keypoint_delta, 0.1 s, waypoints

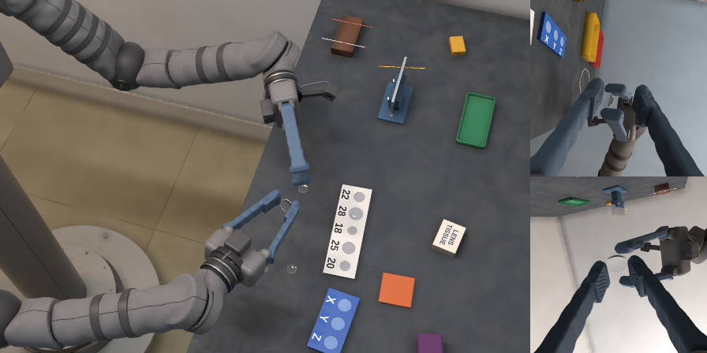R -32 1193 639, 58 20 79, -81 0 59, 23. L -2 1187 704, 17 8 -98, -5 -99 -9, 35. Camera 2169, -5 86 50, 100 5 0

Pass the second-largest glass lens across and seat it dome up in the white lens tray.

R518515502498424505505423499 L501519492504459511490459489
